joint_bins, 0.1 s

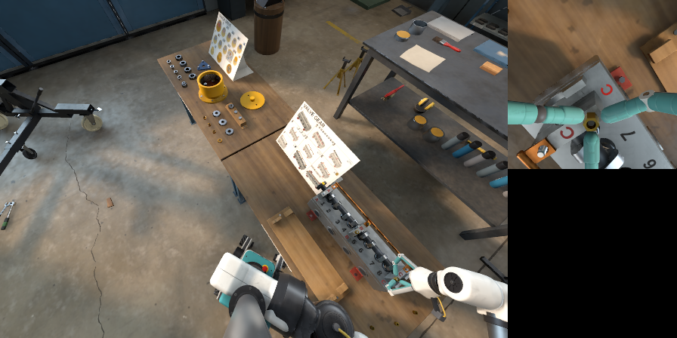R joints 81 110 -70 120 -82 94 107, 282 -475 169, 0 1 -100, 9 100 1, 19, tips 0 -15 166, 14 8 167, -15 8 167. Torso joints 312. Base. Camera 86 17 1017, 39 21 -89, 46 -89 -1

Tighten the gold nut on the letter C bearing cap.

128 128 129 129 128 128 86 29 128 127 128 128 128 128 128 128 128 128 128 128 128
